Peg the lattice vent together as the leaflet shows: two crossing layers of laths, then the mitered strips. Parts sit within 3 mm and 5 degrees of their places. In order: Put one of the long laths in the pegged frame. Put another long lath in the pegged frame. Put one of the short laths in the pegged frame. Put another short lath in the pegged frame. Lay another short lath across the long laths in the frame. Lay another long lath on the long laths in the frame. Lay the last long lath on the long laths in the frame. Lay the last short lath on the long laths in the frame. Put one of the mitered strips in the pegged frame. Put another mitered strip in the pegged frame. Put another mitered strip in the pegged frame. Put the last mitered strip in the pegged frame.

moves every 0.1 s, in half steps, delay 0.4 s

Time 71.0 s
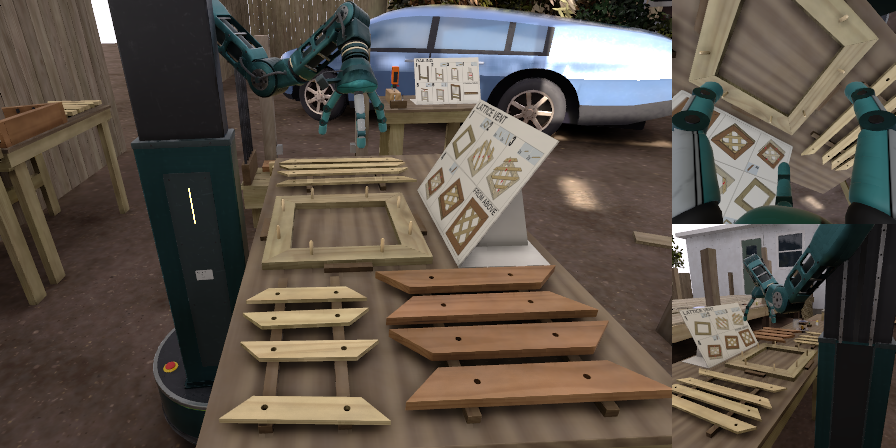C526 R511558494500600500489500599148t500416653i573542653m427542653e457532537

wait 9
R500502500
R500510500t500506500i495497500m505497500
R501522502t500512500i490494500m510494500
R503542503i490494500m510494500
R507558504t500509500i491495500m509495500
R507572506t500506500i491495500m509495500
R507578506t500505500i491495500m509495500
R507578506t500505500i491495500m509495500
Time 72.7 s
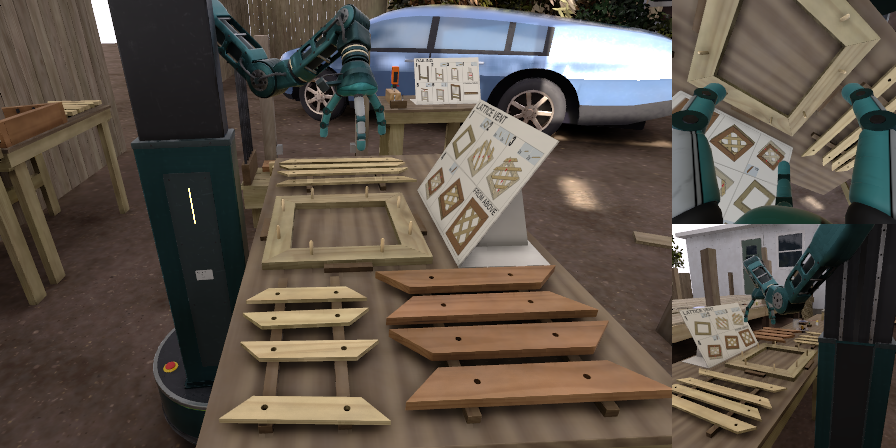C526 R511560494500600500489500599140t500422653i568539653m432539653e457533537

R507570506t500507500i491495500m509495500
R505550503t500508500i490495500m510495500
R503530503t500508500i490494500m510494500
R502514500t500508500i490494500m510494500
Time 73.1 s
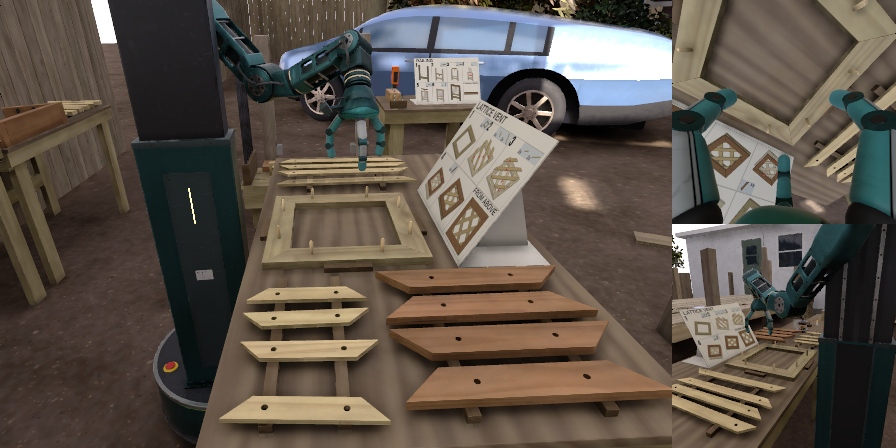C526 R513574495500600500489500599116t500432653i556532653m444532653e454537539

Rt500508500i490494495m510494495
R498500500t500508500i490494490m510494490
Rt500508500i495497494m505497494
Rt500511495i496498493m504498493
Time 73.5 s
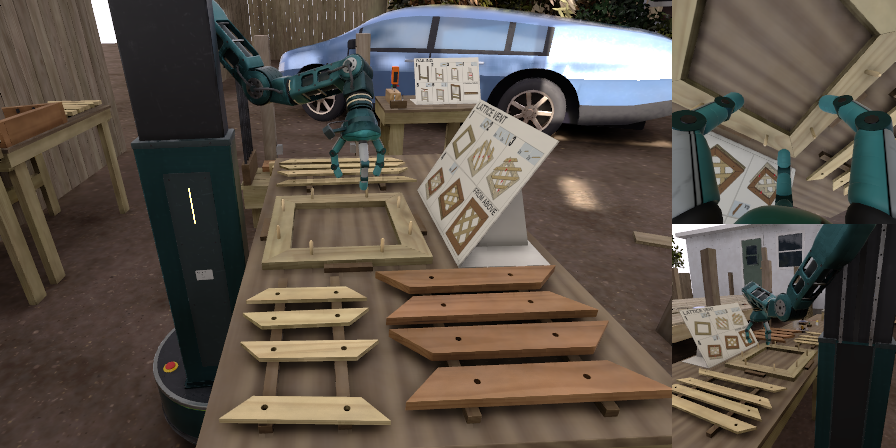C526 R514586496500600500489500599093t500441653i545526653m455526653e453538540

Rt500512491
Rt500508494i498499499m502499499
Rt500508501i490494495m510494495
R501500502t500501498i500500499m500500499
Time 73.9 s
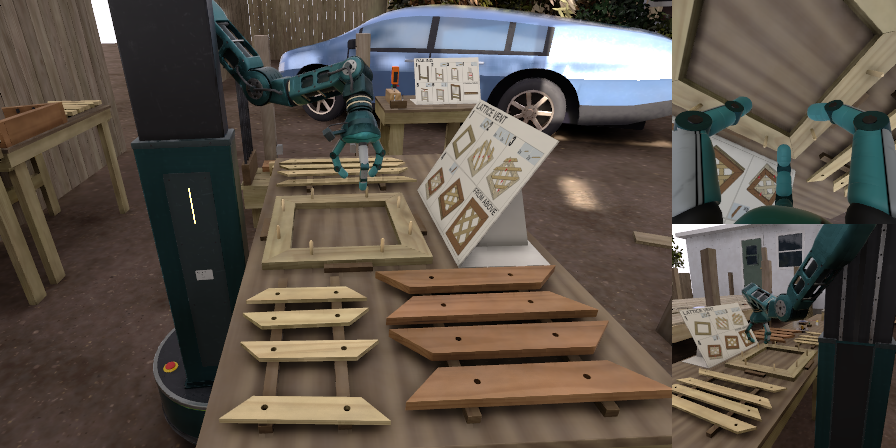C526 R514586496500600500489500599068t500450653i533519645m467519645e452538540

Rt500505497i495497498m505497498 B500500498
R501498504t500511493i491495496m509495496 B499500497
R501498504t500499497i504502501m496502501 B499500495
R501500506500498500500 B498500494
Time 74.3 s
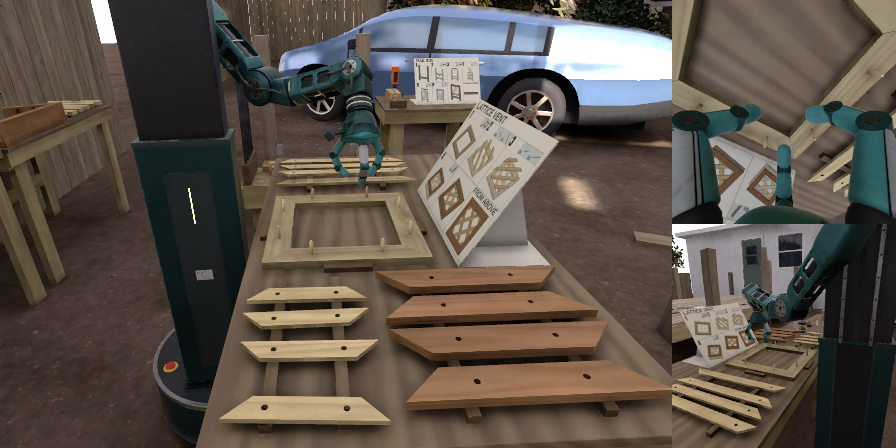C526 R514586496500600500489500599055t500462647i530517642m470517642e452538540

R502500509t500493500 B498500493
R503500513500498500500 B498500492
R505500515500498500500 B498500491
R504500519500496500500 B497500490
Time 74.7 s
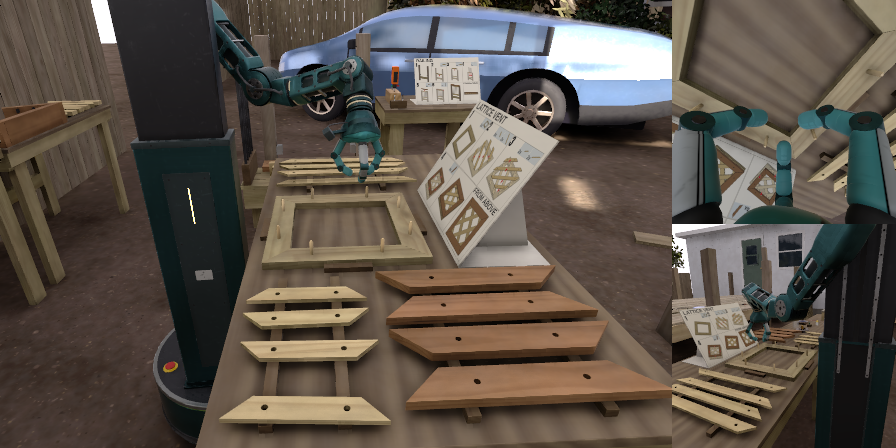C526 R514586496500600500490500599038t500471642i523513639m477513639e452539540

R506500522500496500500 B497500489
R506500522500496500500 B497500487
R506500523500496500500 B496500486
R507500528500494500500 B496500485
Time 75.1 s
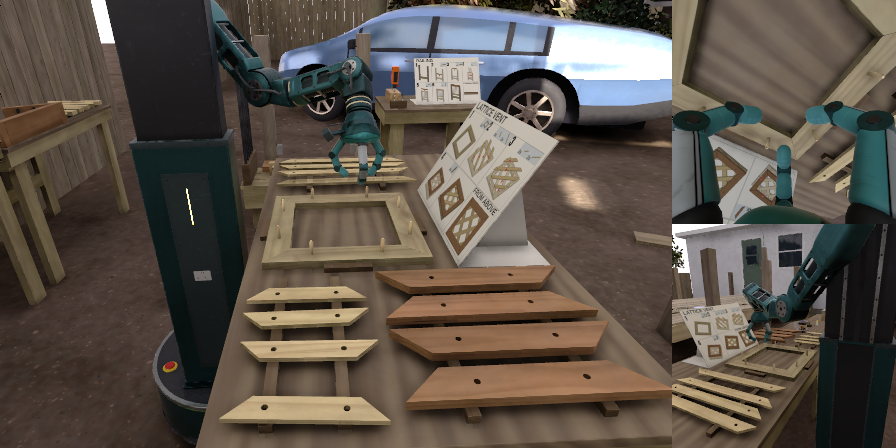C526 R514586495500600500491500600056t500464642i531518641m469518641e452539539

R507500530500494500500 B496500485
R509500532500494500500 B496500484
R511500534500494500500 B495500483
R511500534502494500500 B495500481
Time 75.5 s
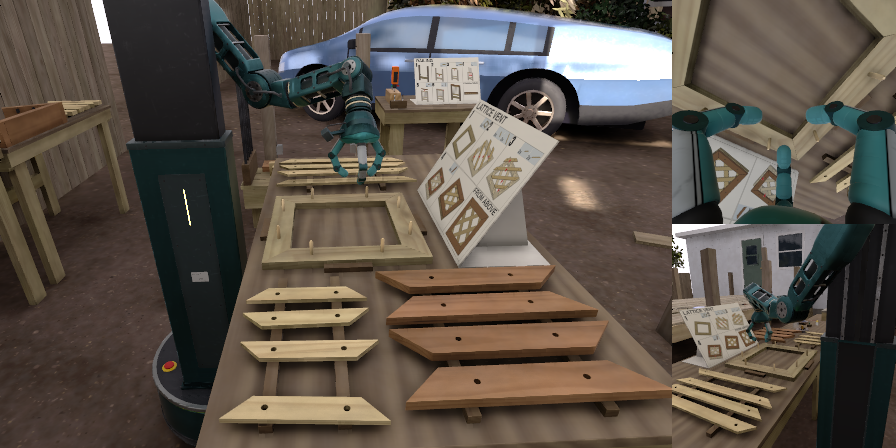C526 R513586494500600500491500600056t500464642i531518641m469518641e452540538

R510500535502494500500 B495500480
R510500537500494500500 B494500479
R512500543500492500500 B494500479
R513500543500492500500 B494500479
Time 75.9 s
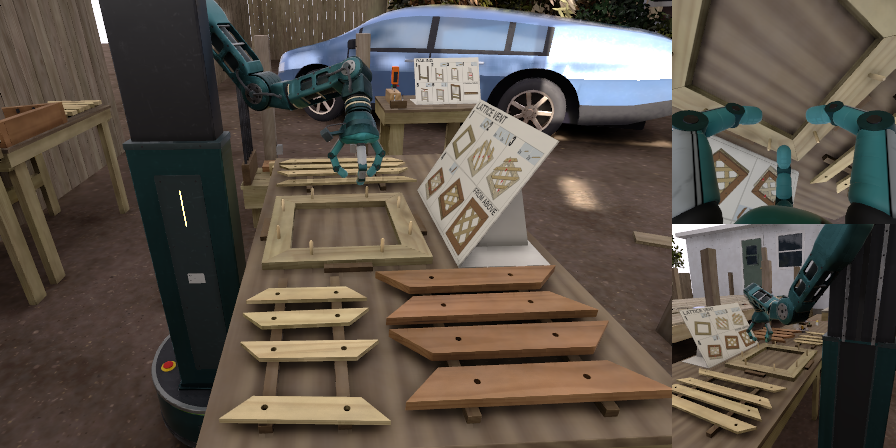C526 R513586494500600499491501600056t500464642i531518641m469518641e452541538

R515500545500490500500 B494500478
R514500547500490500500 B494500477
R514500547500492500500 B494500476
R513500548500492500500 B494500476
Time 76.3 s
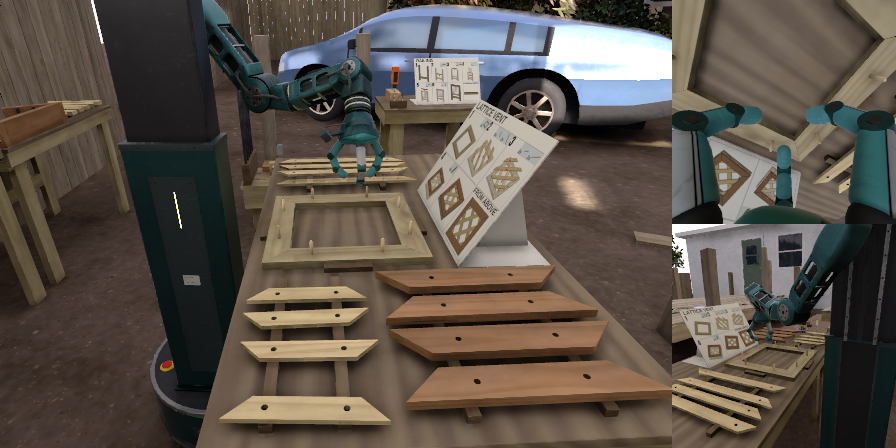C526 R513586493500600500492500600056t500464642i531518641m469518641e452542536

R516500550502490500500 B493500475
R517500552502490500500 B493500475
R516500551500490500500 B493500474
R515500551500490500500 B493500474
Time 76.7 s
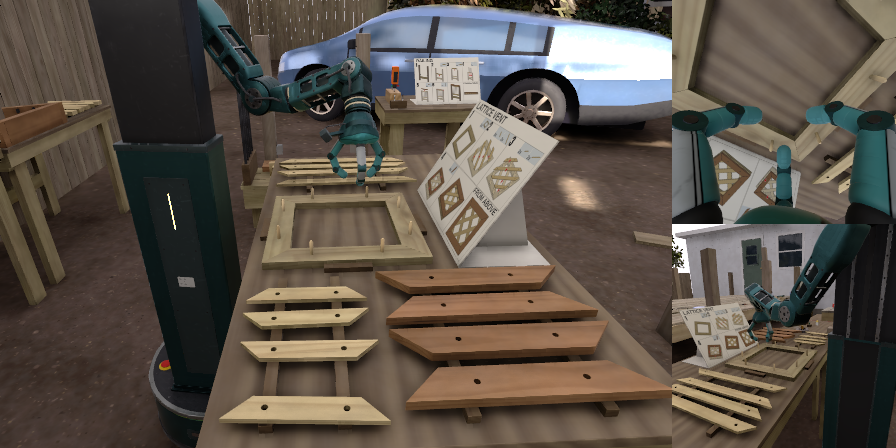C526 R513586493500600499492501600056t500464642i531518641m468518641e452544535

R516500553500490500500 B493500474
R517500555500490500500 B493500474
R516500557500490500500 B493500474
R517498556502490500500 B493500474
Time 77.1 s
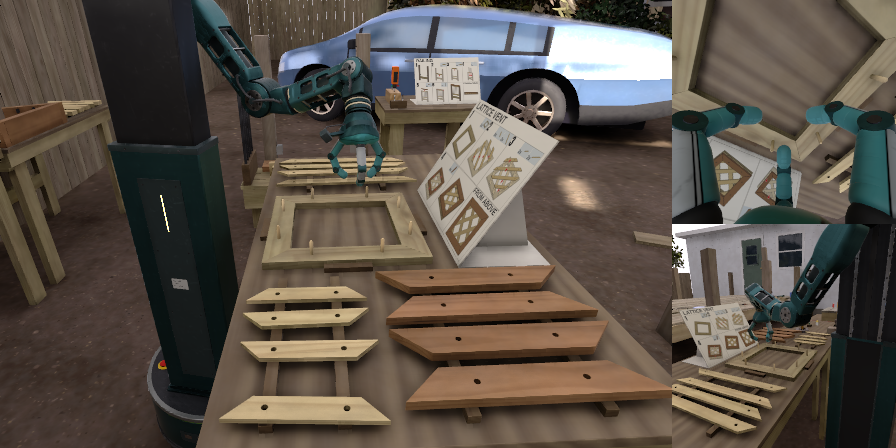C526 R513586492500600500493500600056t500464642i531518641m468518641e452545533

R516500554502490500500 B493500474
R517500554500490500500 B493500474
R516500554500488500500 B493500474
R518500556500488500500 B493500474
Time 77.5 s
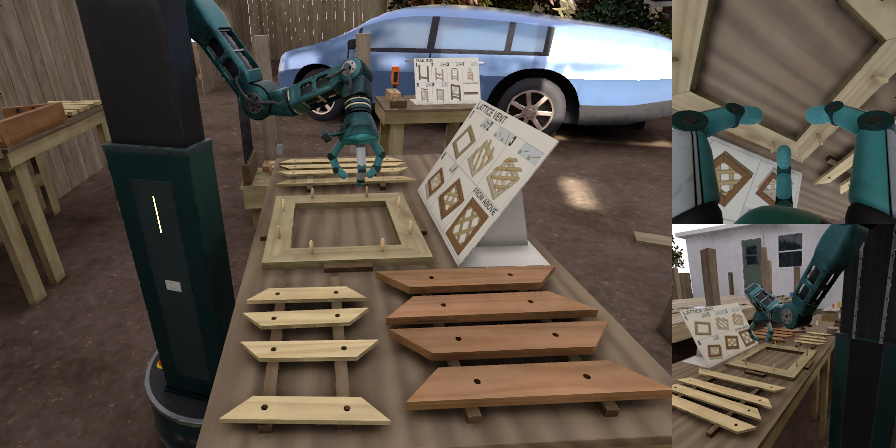C526 R513586492500600499493501600056t500464642i531518641m468518641e452546532

R517500556500490500500 B493500474
R515500554500490500500 B493500475
R516500552502490499500 B493500475
R515500552502490499500 B493500476
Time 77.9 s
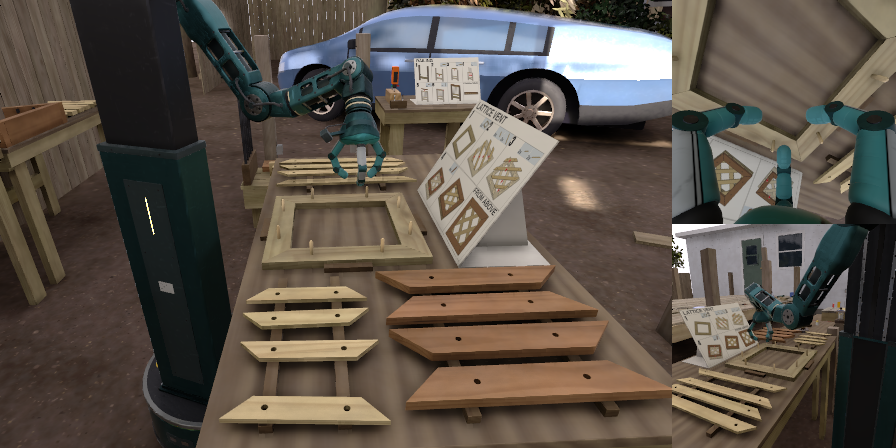C526 R513586492500600500493501600056t500464642i531518641m468518641e452547530

R516498552500490500500 B494500476
R515500552500490500500 B494500476
R516500552500490500500 B494500477
R514500550500490500500 B494500478
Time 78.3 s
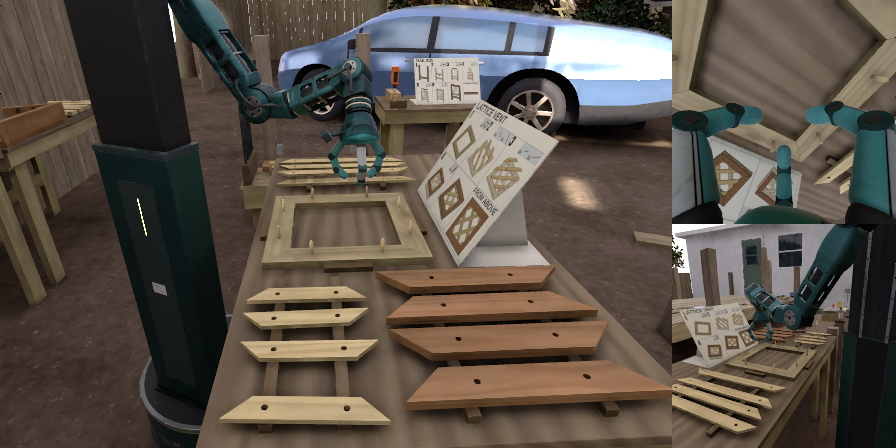C526 R513586492500600500492500600056t500464642i531518641m468518641e451547528

R514500548502492499500 B494500479
R514500546502492499500 B494500479
R514500544500492500500 B494500480
R512500543500490500500 B495500481
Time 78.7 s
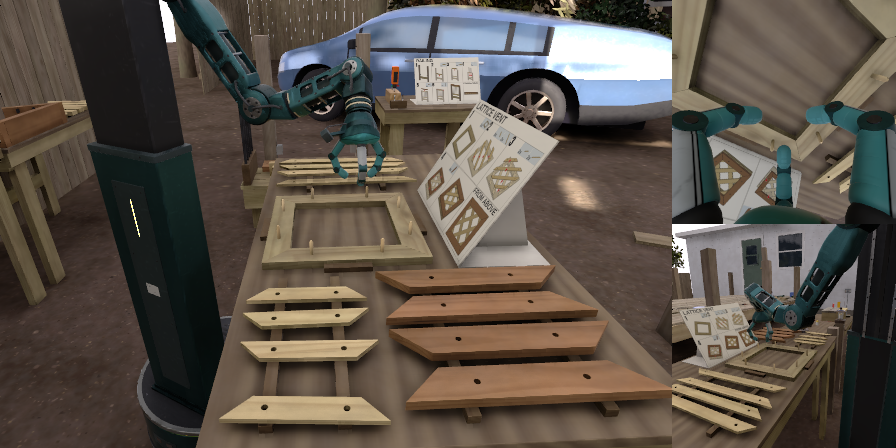C526 R513586492500600499492501600056t500464642i531518641m468518641e451548527

R513500543500492500500 B495500482
R513500541500492500500 B496500483
R511500537500492500500 B496500484
R509500536501492502500 B496500485
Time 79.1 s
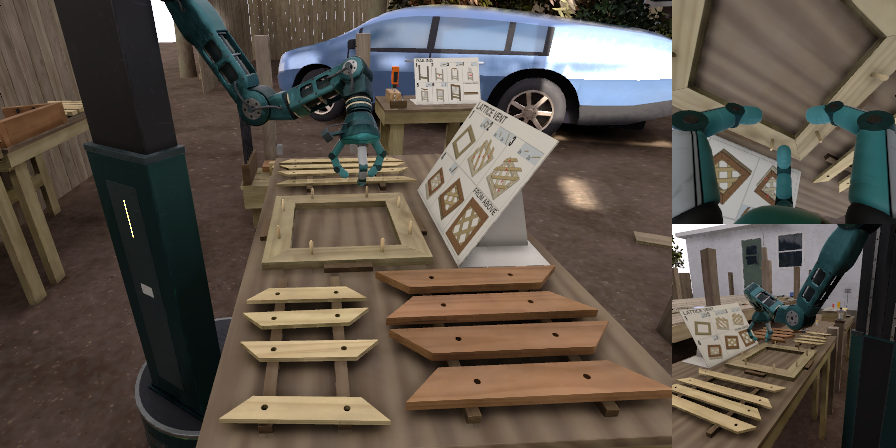C526 R514586493500600500492500600056t500464642i531518641m468518641e451548526

R509500534501494502500 B496500486
R508498532502494499500 B496500487
R508498527502494499500 B496500488
R508500527500494500500 B497500489
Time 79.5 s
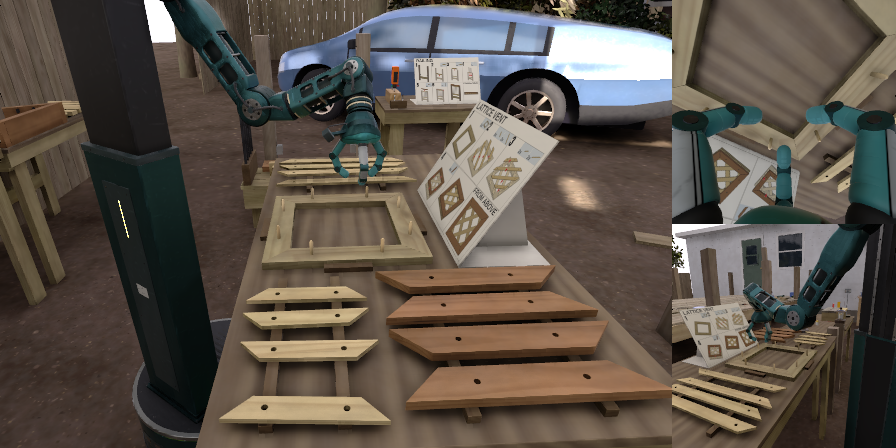C526 R514586494500600499491501600056t500464642i531518641m468518641e451548525

R507500524500496500500 B498500490
R507500524500496500500 B498500491
R506500522500496500500 B498500493
R504500519500496500500 B498500494
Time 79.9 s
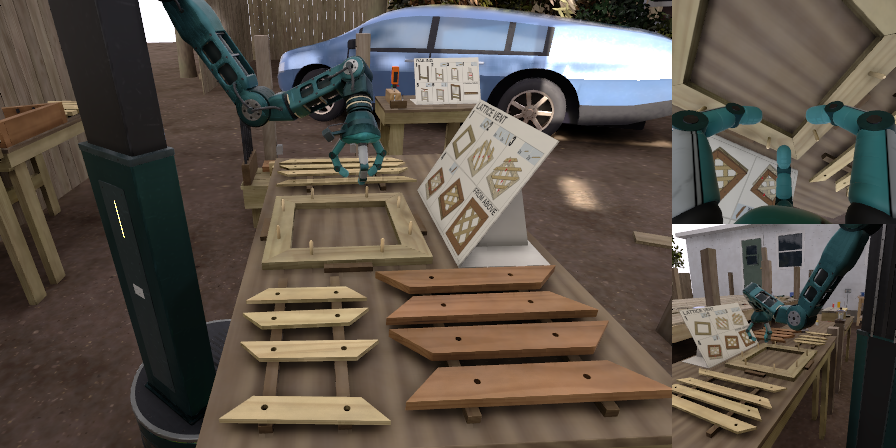C526 R514586494500600500490500600056t500464642i531518641m468518641e450548524

R502500515 B499500495
R502500511500498500500 B499500496
R502500511500498500500
R503500508
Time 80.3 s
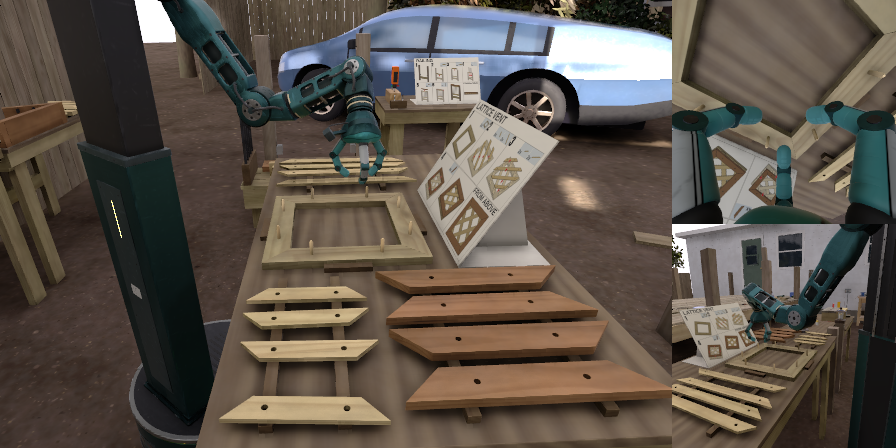C526 R514586495500600500490500599056t500464642i531518641m468518641e450548524

R499500503 B500500500
R499500498 B500500499
B500500497
R500500500 B500500496
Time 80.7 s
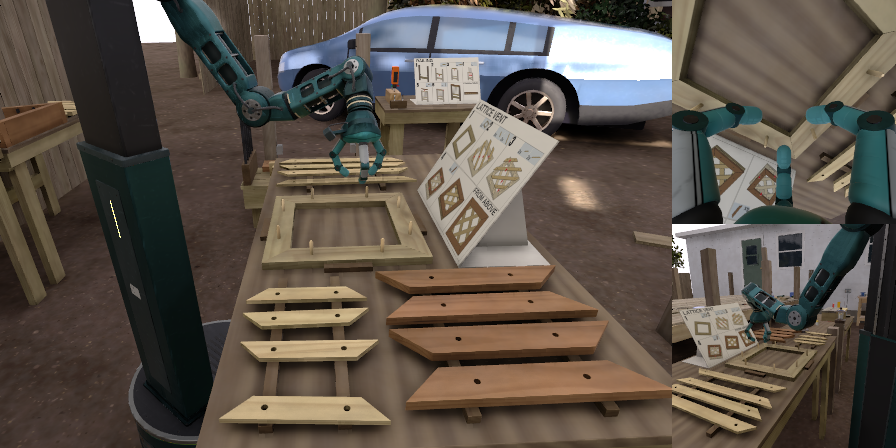C526 R514586496500600500489500599056t500464642i531518641m468518641e450549524

R500500504 B500500495
R500500507500498500500 B500500493
R501500509 B500500492
R502500511500498500500 B500500491
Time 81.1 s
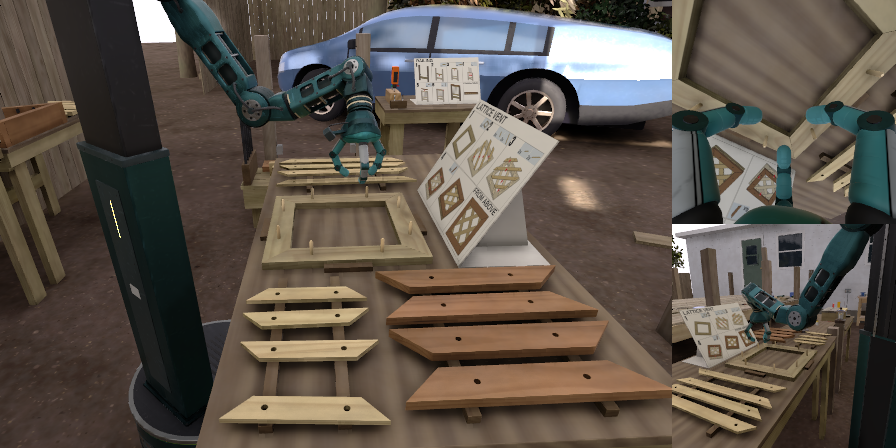C526 R514586496500600500489500599056t500464642i531518641m468518641e450549524

R503500512500496500500 B500500490
R502498513 B500500489
R501500516500496500500 B500500488
R502500518500496500500 B500500487
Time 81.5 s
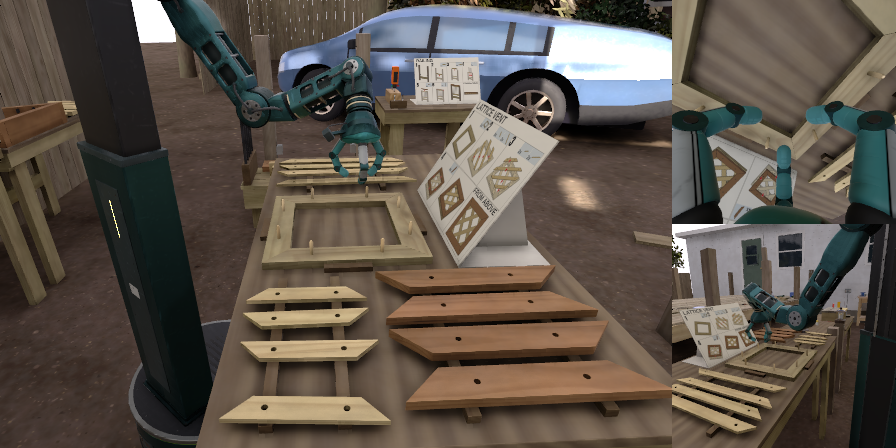C526 R514586495500600500490500600056t500464642i531518641m468518641e450549523

R504500519500496500500 B500500485
R503500522500496500500 B500500484
R503500525500494500500 B500500484
R505500526500492500500 B500500483
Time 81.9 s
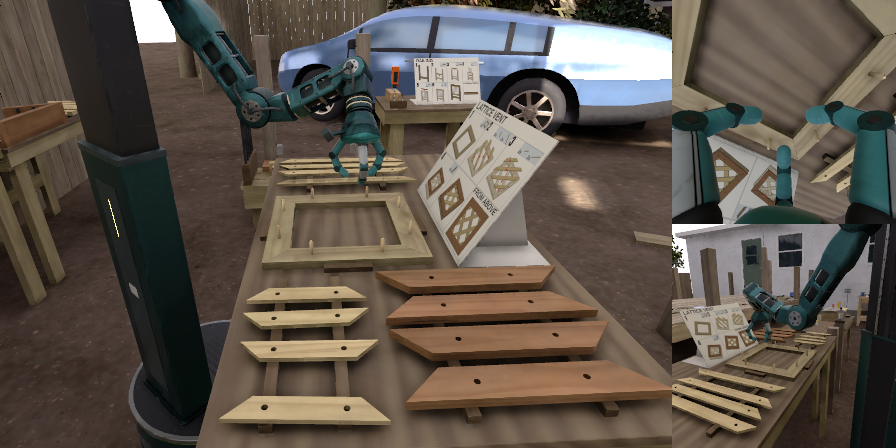C526 R514586494500600500491500600056t500464642i531518641m468518641e450549523

R505500526500494500500 B500500482
R504500528500494500500 B500500481
R504500530502492499500 B500500480
R506500532502492499500 B501500479
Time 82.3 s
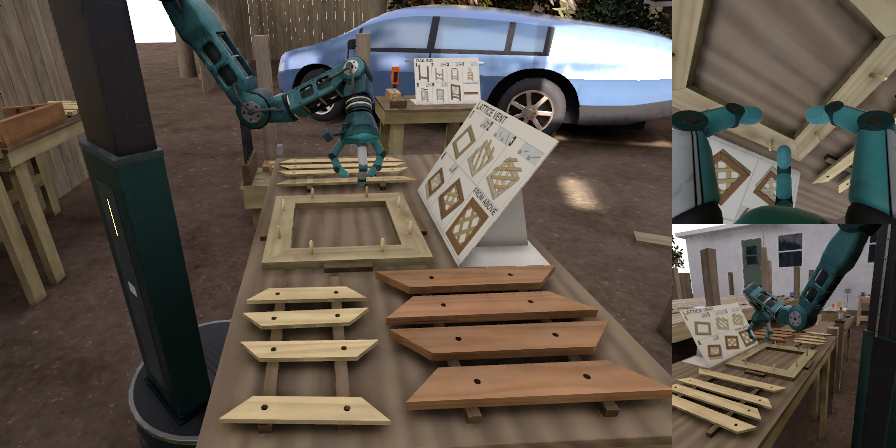C526 R513586493500600500492500600056t500464642i531518641m468518641e450549522

R506500532500492500500 B501500478
R506500534500492500500 B500500478
R507500537500492500500 B500500477
R506498536500492500500 B500500477
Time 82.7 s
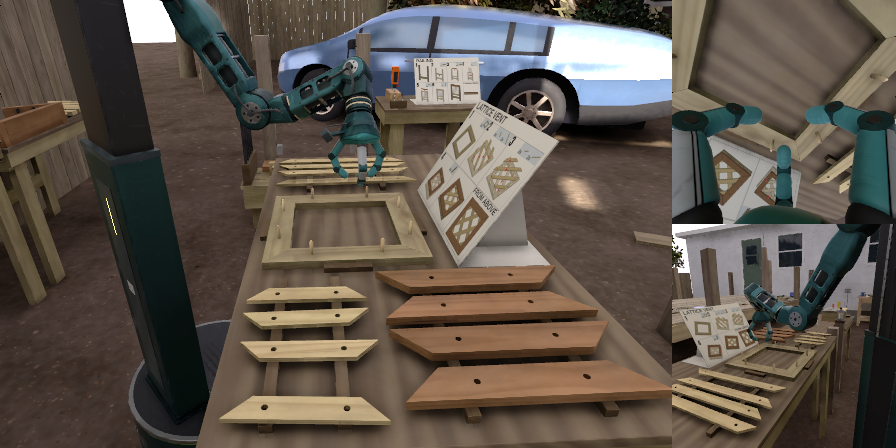C526 R513586493500600500492500600056t500464642i531518641m468518641e450550521

R505500537500490500500 B500500476
R507500538501490501500 B500500476
R506500539501490501500 B500500475
R507500539500492500500 B500500475
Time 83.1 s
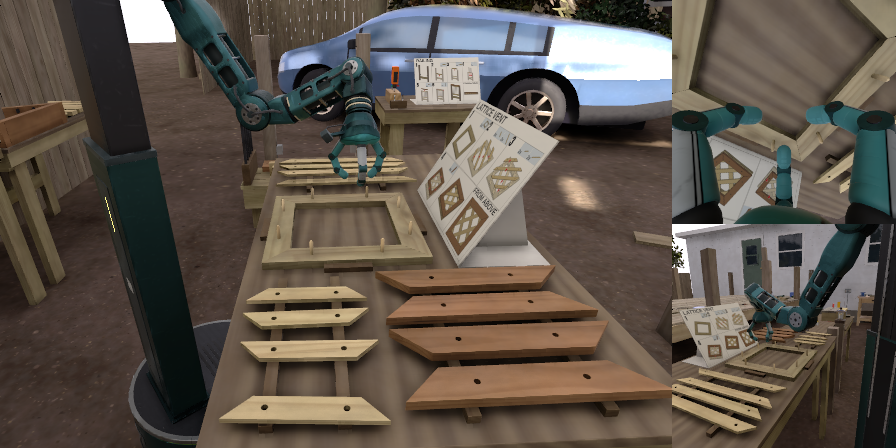C526 R513586492500600500493500600056t500464642i531518641m468518641e450550521

R507500541500490500500 B500500474
R508500543500490500500 B501500474
R507500542500490500500 B500500474
R508500542500490500500 B500500474
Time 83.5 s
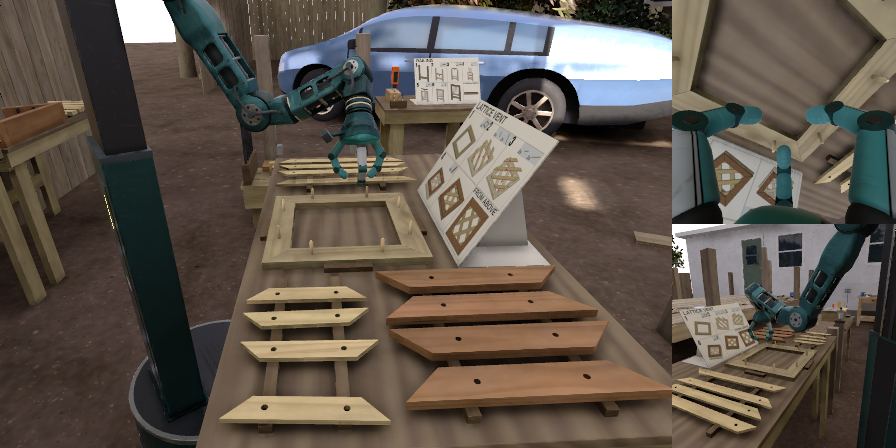C526 R513586491500600500493500600056t500464642i531518641m468518641e451551520

R507500543501490498500 B500500474
R508500543501490498500 B501500474
R509500543500490500500 B500500474
R508500544500490500500 B500500474
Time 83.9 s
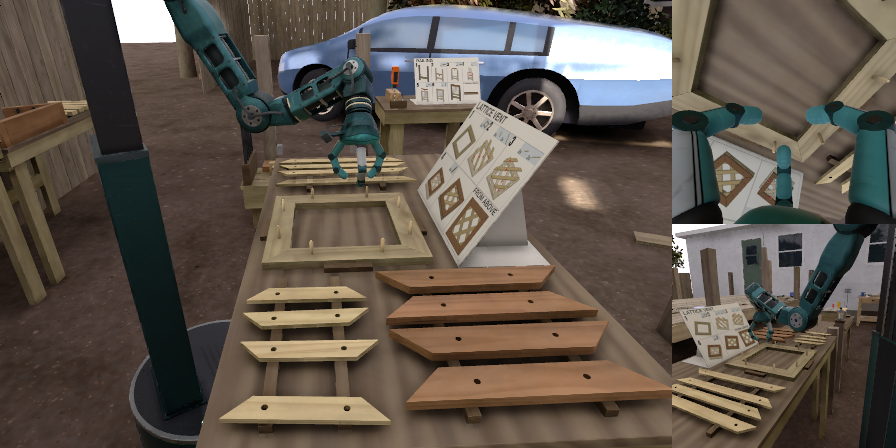C526 R513586491500600499493501600056t500464642i531518641m468518641e451551519

R508500543502490501500 B500500474
R507500542502490501500 B500500474
R508500542500490500500 B500500475
R507500543500490500500 B500500475
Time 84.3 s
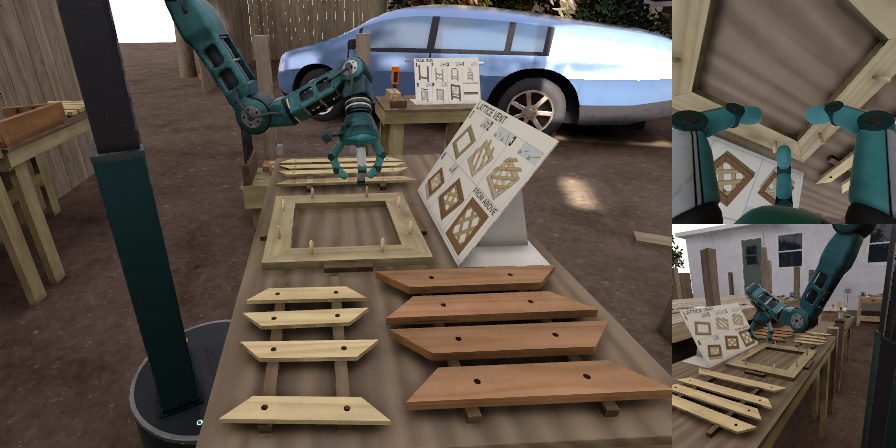C526 R513586491500600500493501600056t500464642i531518641m468518641e451552518

R508500543500490500500 B501500476
R507500542500490500500 B501500476
R506500541500490500500 B500500476
R508500539500490500500 B500500476
